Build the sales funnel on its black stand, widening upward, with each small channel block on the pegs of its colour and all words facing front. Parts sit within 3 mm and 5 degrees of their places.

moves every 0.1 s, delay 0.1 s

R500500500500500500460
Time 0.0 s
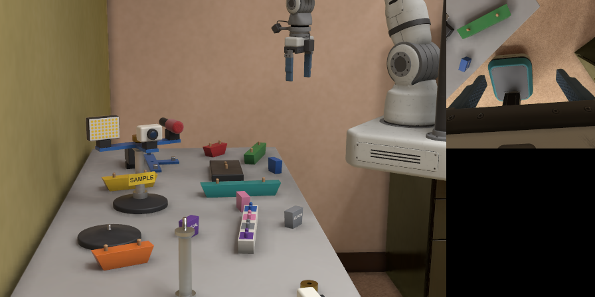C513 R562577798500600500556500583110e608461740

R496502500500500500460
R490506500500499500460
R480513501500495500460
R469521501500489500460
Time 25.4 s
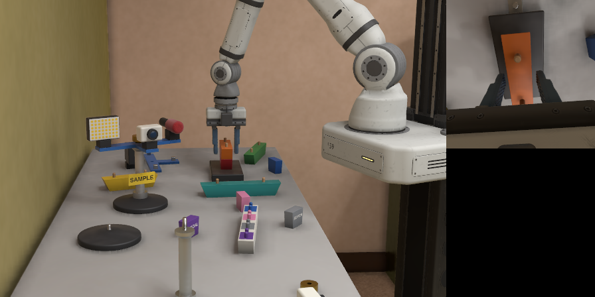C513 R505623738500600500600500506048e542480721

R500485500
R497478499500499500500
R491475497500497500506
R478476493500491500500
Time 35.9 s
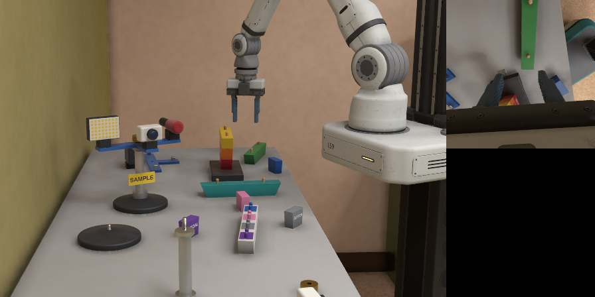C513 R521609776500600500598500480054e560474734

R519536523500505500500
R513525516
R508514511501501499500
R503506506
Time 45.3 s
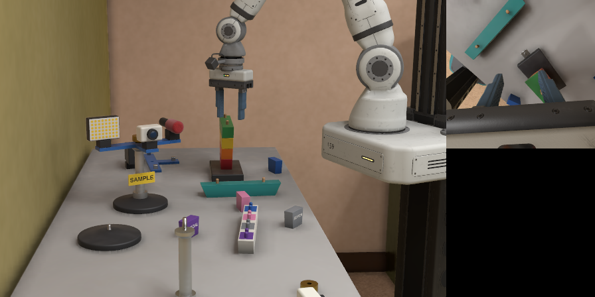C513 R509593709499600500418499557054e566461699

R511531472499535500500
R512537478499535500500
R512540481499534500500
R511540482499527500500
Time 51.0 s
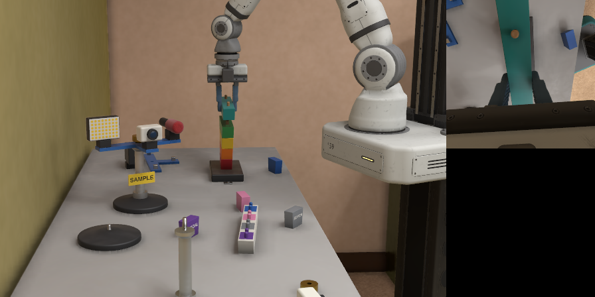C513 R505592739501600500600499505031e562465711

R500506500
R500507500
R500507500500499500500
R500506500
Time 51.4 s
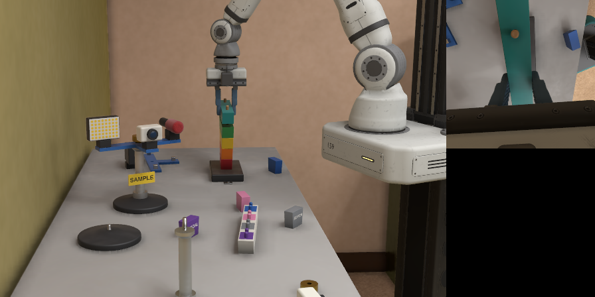C513 R505595739500600500600500505031e560466712

R500505500
hold
R500501500
hold
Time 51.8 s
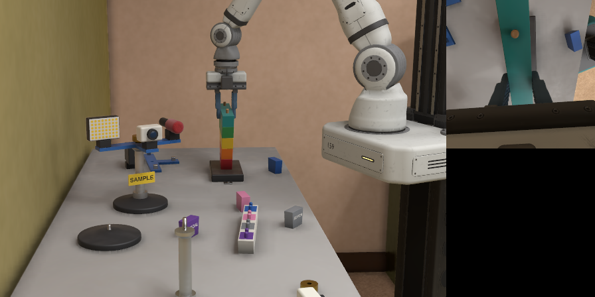C513 R505597739500600500600500506031e558467713

hold
R500502500500500500517
hold
hold
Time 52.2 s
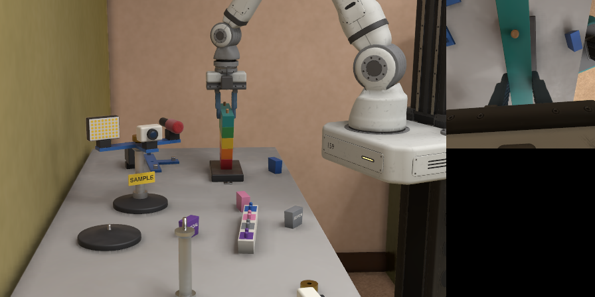C513 R505597739500600500600500506032e558467713

hold
hold
hold
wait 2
R500492500
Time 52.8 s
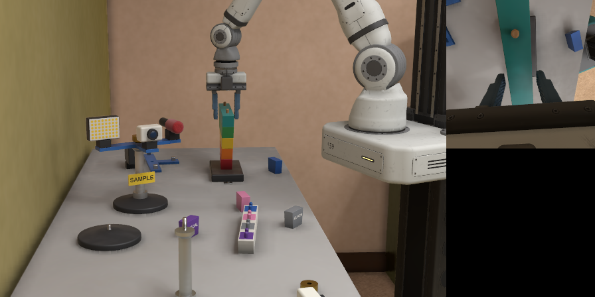C513 R505598739500600500600500506048e558467713

R500485499
R501481497
R501481492500500500506
R501482479
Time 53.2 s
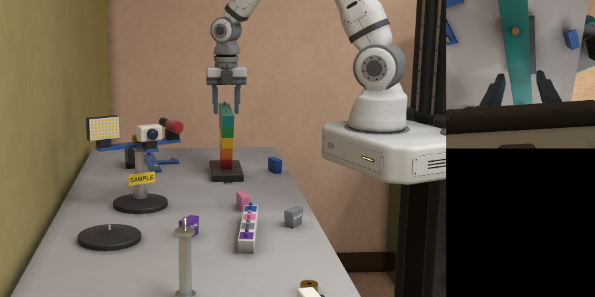C513 R505593738500600500600500506048e561465711

R502483463500501500500
R503487448
R504492439500501500500
R506500435500502500500
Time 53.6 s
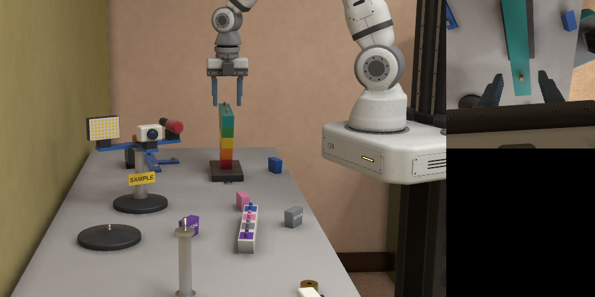C513 R506586724500600500600500505054e568461703

R507507435500502500500
R507514436499502500500
R506519437499503500500
R506523438499503500500
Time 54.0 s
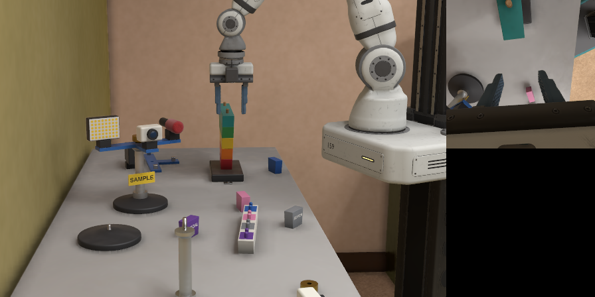C513 R509588697500600501600500503054e570459693

R507525438499502500500
R506527439499502500500
R506529440499503500500
R506530440499503500500
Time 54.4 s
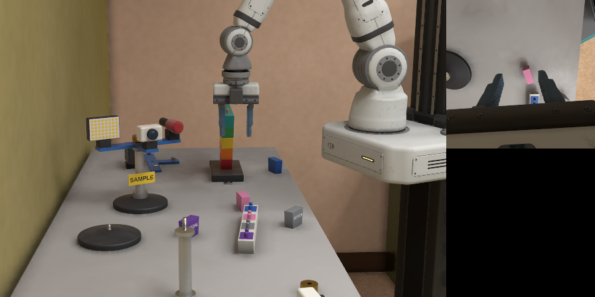C513 R511596674500600501600500499054e563462682

R506530440499503500500
R506529440
R506528440499502500500
R506526439499502500500
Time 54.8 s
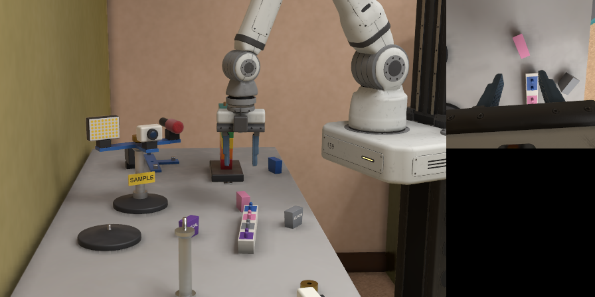C513 R514610646500600501600500495054e554470667

R506523438499502500500
R505520442
R504516449500501500500
R502511463
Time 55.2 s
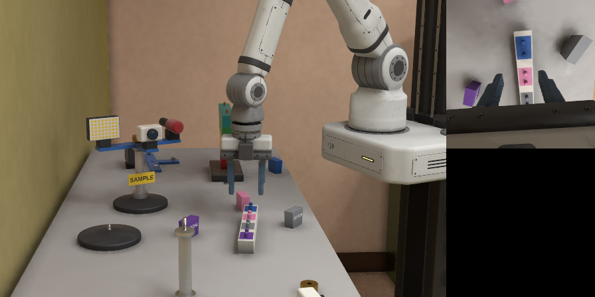C513 R517620621500600501600500492054e550479649

R501506477
R501502490
hold
hold
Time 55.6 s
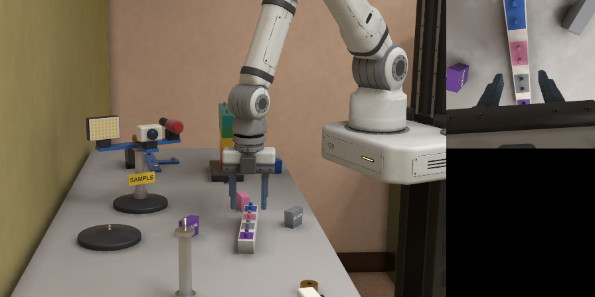C513 R517623610500600501600500492054e550484642

hold
R500505500
R500511500
R500519500
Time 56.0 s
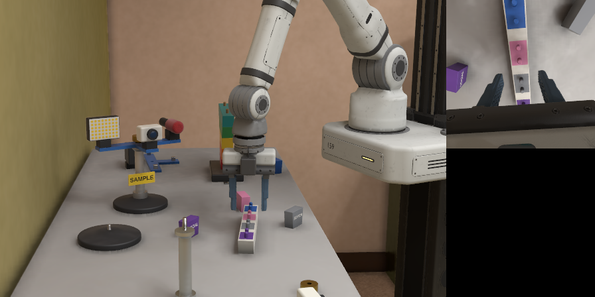C513 R518624610500600501600500492054e550484642

R500523500
R501522500
R501518500499500501460
R500513500499500501460
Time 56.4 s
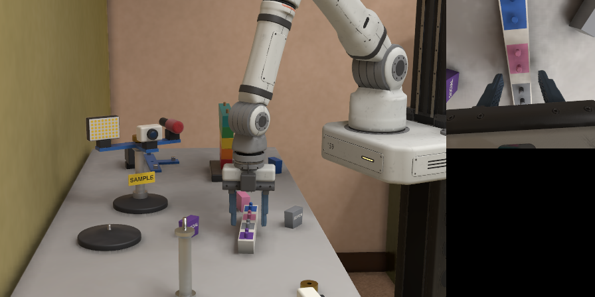C513 R518633610500600501600500492054e546490638

R500509500500500500460
hold
R500501500500500500460
R500499500500500500464
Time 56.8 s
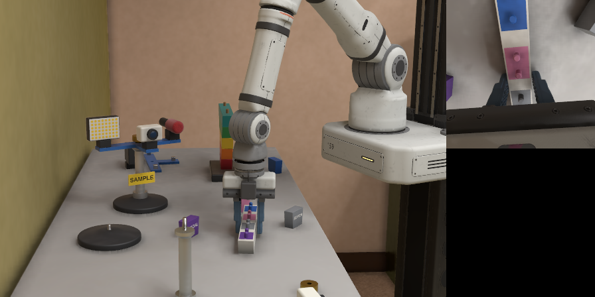C513 R518637610500600501600500492032e545493636

hold
hold
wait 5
R500491500
R500484501
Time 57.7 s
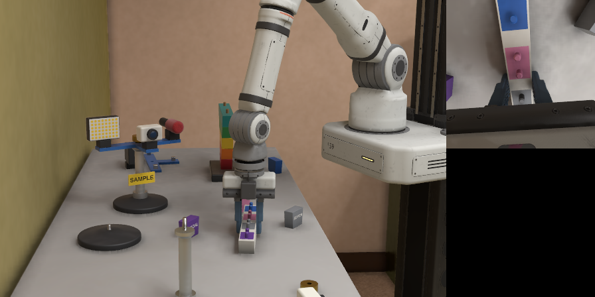C513 R518636610500600501600500492031e545493636

R500481505
R501481511500499500500
R501477523500496500500
R501472536500491500500
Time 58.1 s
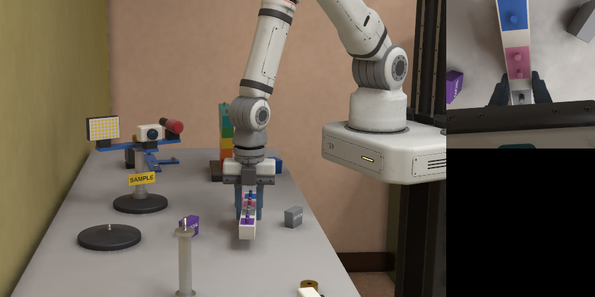C513 R518628613500600500600500493031e547487640

R501470545500484500500
R502471547500477500500
R502473546500471500500
R502475543501467500500
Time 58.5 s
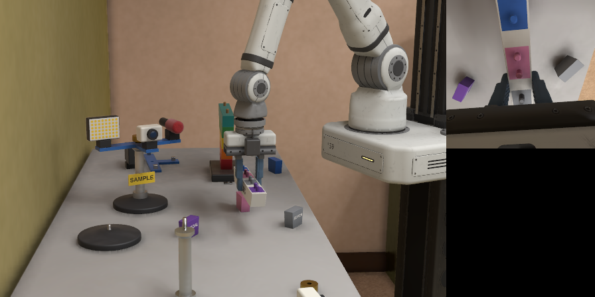C513 R518616631500600500598500520031e552476654

R501477540501464500500
R501479539501463500500
R501480539500462500500
R502480539500462500500
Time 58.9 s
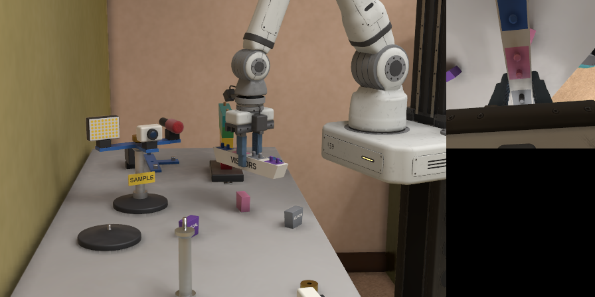C513 R519607648499600500575501566031e558467668

R502480539501462500500
R502481539501463500500
R501482539501463500500
R501482540501462500500
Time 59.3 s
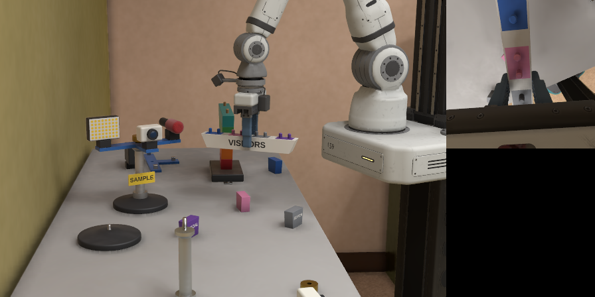C513 R520599665499600499529501596031e566462679

R501482540501462500500
R502483540501462500500
R502485541500462500500
R501486541500462499500
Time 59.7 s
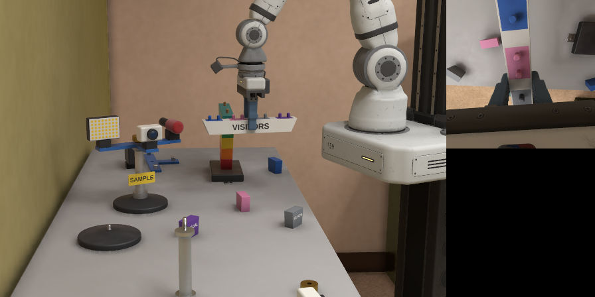C513 R520592682499600500474500597031e574458687

R500486542501462500500
R500487542501462500500
R501488542501463500500
R500490543501463500500
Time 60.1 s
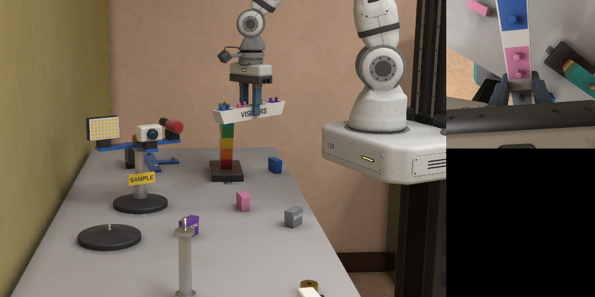C513 R521586699500600499427501569031e580456693

R499491545501463500500
R498493547501464500500
R496495551500468500500
R493496554500472500500
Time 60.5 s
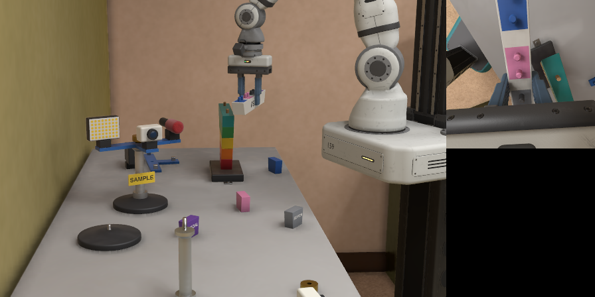C513 R521583718500600499403500523031e581456698

R489496554501479500500
R487496549501486500500
R488496537501492500500
R491497523
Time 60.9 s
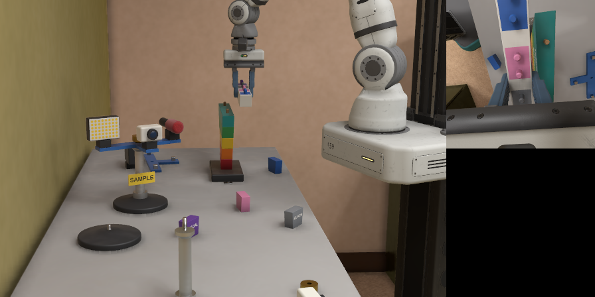C513 R516582739500600499400500496031e576458706

R496498511
hold
hold
hold
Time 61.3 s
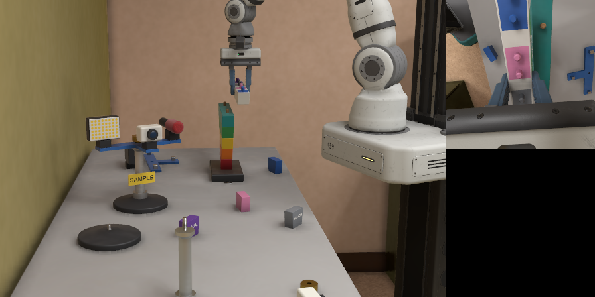C513 R515581743500600500400500494031e574460708

hold
hold
R499500500
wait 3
R496500498
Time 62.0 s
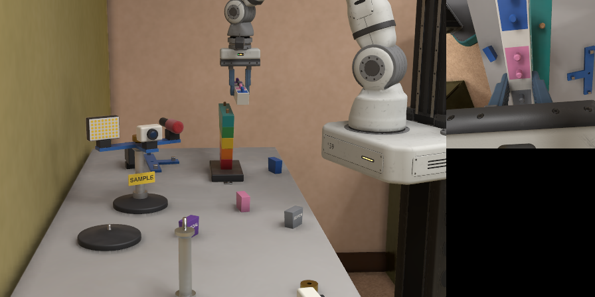C513 R515581743500600500400500494031e574460708

R491501497
R485502496
R482503496
R483504496
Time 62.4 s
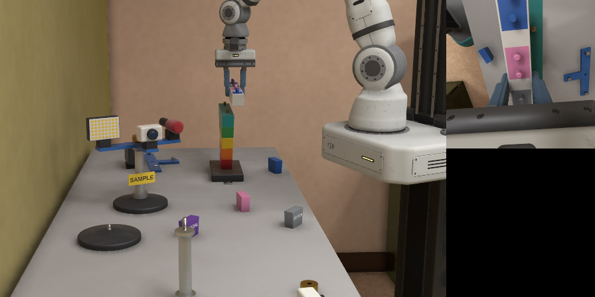C513 R510582742500600500400500495031e571460709

R486505496
R492505497
R496505499
R498504500
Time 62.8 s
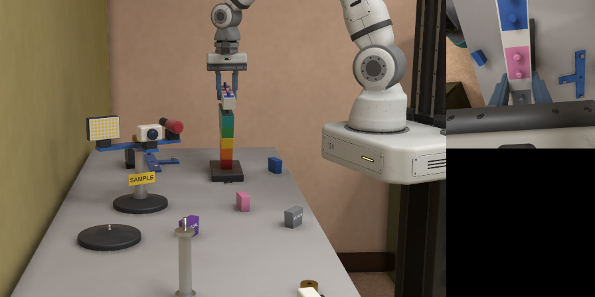C513 R505584741500600500400500495031e567462710

R499505500
R500507500
R501508500
R501506500
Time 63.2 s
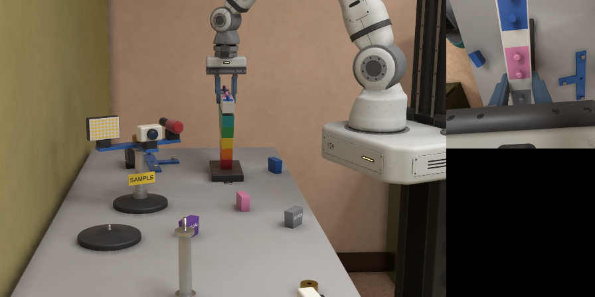C513 R505587741500600500400500495031e565463711

R500504499
R500503499
hold
hold
R501502500500500500517
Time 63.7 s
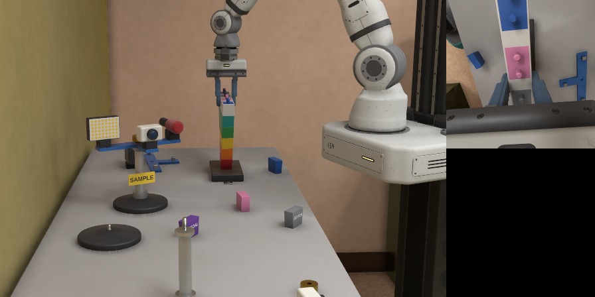C513 R505589741500600499400500494031e564464711

hold
hold
R500500500
hold
